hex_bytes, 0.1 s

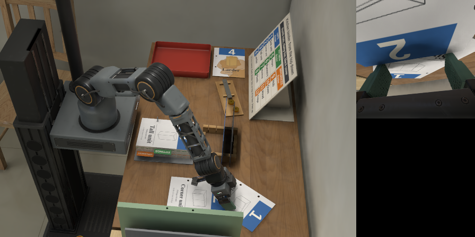R 190 1437 985, 47 88 -4, 10 -1 99, 94. Base. Camera 1464, 0 73 69, 100 0 0

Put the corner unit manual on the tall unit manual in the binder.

8988027B4800800800000800800800
